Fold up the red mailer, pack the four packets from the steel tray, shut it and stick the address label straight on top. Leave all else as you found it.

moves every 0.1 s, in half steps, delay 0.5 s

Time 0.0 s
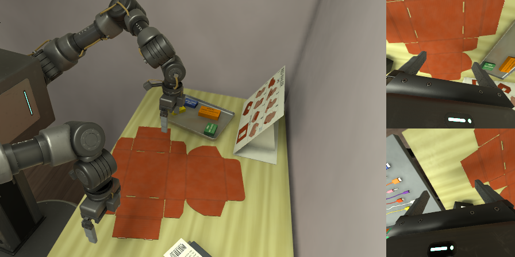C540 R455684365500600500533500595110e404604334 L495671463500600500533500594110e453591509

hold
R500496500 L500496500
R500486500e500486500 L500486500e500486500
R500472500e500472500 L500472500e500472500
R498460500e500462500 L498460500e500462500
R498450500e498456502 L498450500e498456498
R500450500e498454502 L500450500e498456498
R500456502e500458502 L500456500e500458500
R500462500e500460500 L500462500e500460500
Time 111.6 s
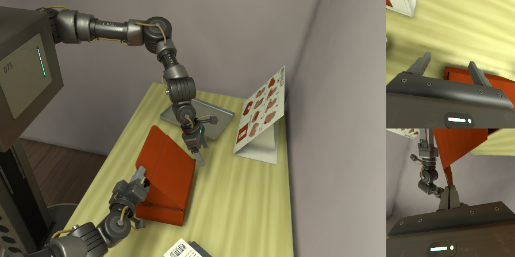C540 R475673406521503598432572513002e415639301 L529701448543590492481500402090e479608503

R490516502498500492500 L480518420
R492514502500500494500 L480526450498500498500
R494512502498500492500 L480530482498500498500
R494512502496500478500 L486524498
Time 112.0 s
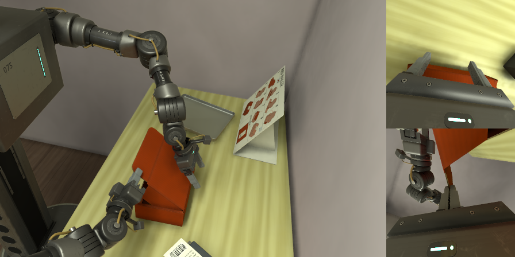C540 R473676406521502598438577512002e414640301 L524704424547588491481500402090e476613482

R494516502494500462500
R494518502492500450500 L498504502
R496520502490500444500
R498520500490500440500e510504508
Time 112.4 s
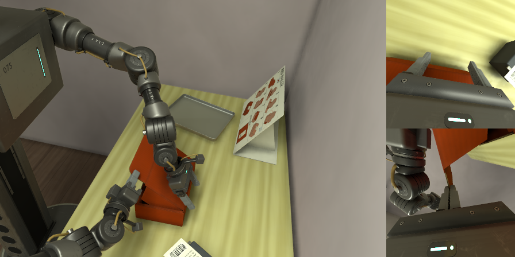C540 R471679407521502598442581511002e414642302 L519708407549586491481501402090e470619466

R500520500490500438500
R504520500490500438500
R506518500490502438500
R508518500490502438500
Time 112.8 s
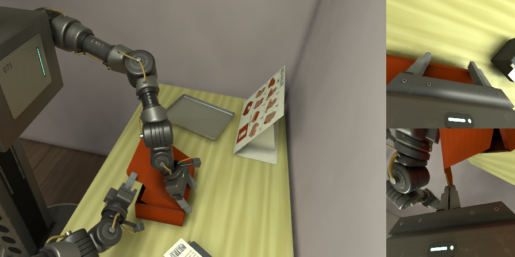C540 R469682407522501598463593507002e413643302 L517711407550586491482500402090e470621466

R510518500488502438500
R512518500488502438500
R514516498490502438500
R516514498490500438500e520502516
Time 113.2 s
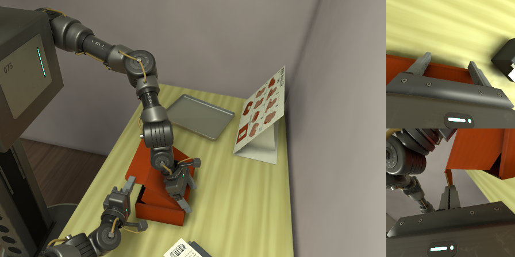C540 R468687407521500598504600499002e415645304 L518711407550586491482500402090e470621466

R518512498490500440500
R516512498490502444500
R516510498490502448500
R512504500494502466500
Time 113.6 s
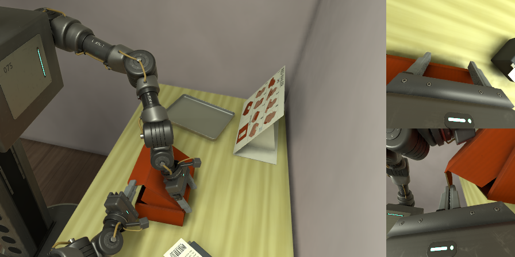C540 R469691407521498598546589492002e417647306 L517711407549587491482500402090e470621466

R506500500496500486500
hold
hold
hold
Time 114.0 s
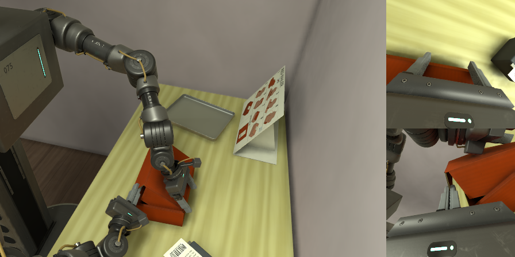C540 R472695406520497598578561486002e420649310 L517711407549587491482500402090e470621466

hold
R500498502
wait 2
R496494504502500514500
R492492504504500532500
R488488504506500540500
R488488502506500544500
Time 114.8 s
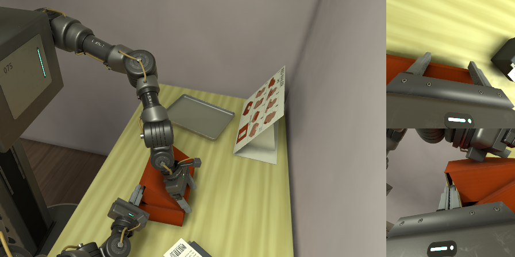C540 R474695406520496598586549484002e421649311 L517711407549587491482500402090e470621466

R488488502506500546500
R490486502506500546500
R492486502508500546500e494488490
R494486502508500546500
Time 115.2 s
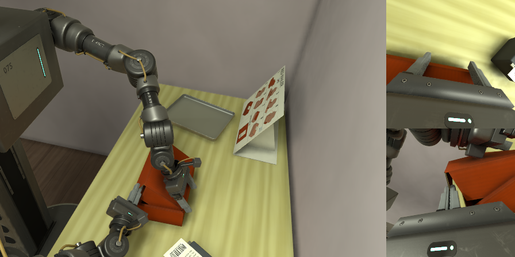C540 R472694407521497598577562486002e420649310 L517711407549587491482500402090e470621466

R496486502506500544500
R496488502506500536517
R498494500504500522500
hold
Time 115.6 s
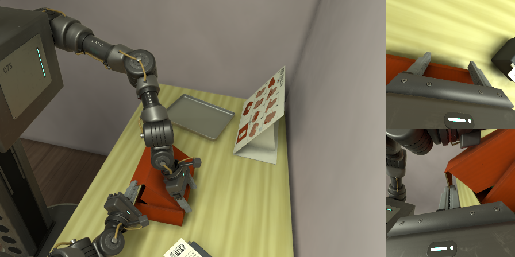C540 R470691407522498598552585490002e417648307 L517711407549587491481500402090e470621466

hold
R500500500496500502517
R502502500482502508500
R502506498466506514500
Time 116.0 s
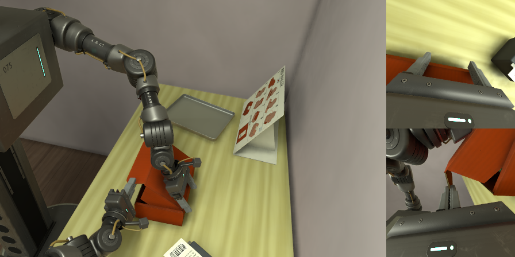C540 R468688407522499598525597495002e416646305 L517711407549587491481500402090e470621466

R500508494454508518500
R498508492450510520500
R498506490452510520500
R498510488458508514540e528438502
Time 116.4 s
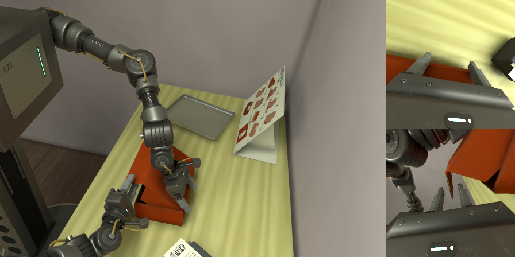C540 R469688407522502597522597493036e416645305 L517711407549587491481500402090e470621466

R504530480472504498540e514474502
R510546472486502480540
R514540478492500466540
R520524486492500458533
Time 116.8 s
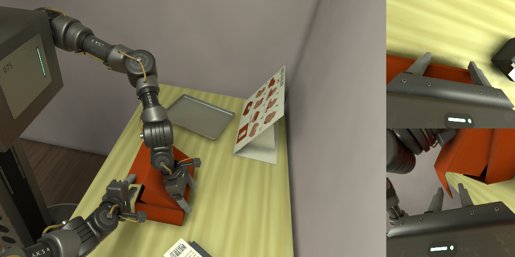C540 R469690406526536590507592461036e418632301 L517711407549586491481500402090e470621466

R524512494492500452500
R524508498492500446500
R526508498490502444500e488538506
R526506496490502444500
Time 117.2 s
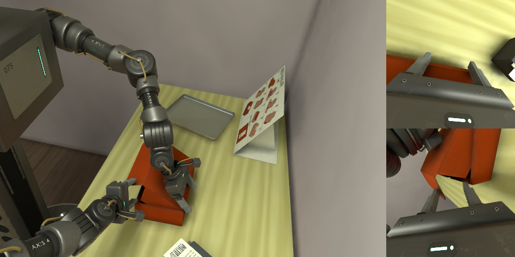C540 R470697402531549581511583446064e420627300 L517711407550586491482500402090e470621466

R528502496490500444500
R528500496490500446500
R526500496490502444500
R524502496492502444500
